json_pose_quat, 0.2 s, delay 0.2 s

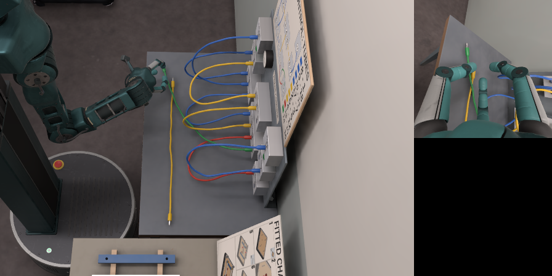R 383 248 909, 51 68 -53, 85 -29 44, 30, tips 0 -23 153, 20 12 153, -20 12 152. Base. Camera 426 -769 2428, 7 45 -89, 100 -3 6
{"arm": {"position": [0.383, 0.248, 0.909], "rotation": [0.091, -0.649, -0.588, -0.474], "gripper": 0.030, "thumb": [0.000, -0.023, 0.153], "index": [0.020, 0.012, 0.153], "middle": [-0.020, 0.012, 0.152]}, "base": [0.000, 0.000, 0.000]}

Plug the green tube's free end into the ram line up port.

{"arm": {"position": [0.392, 0.279, 0.875], "rotation": [0.070, -0.602, -0.676, -0.419], "middle": [-0.021, 0.012, 0.152]}}
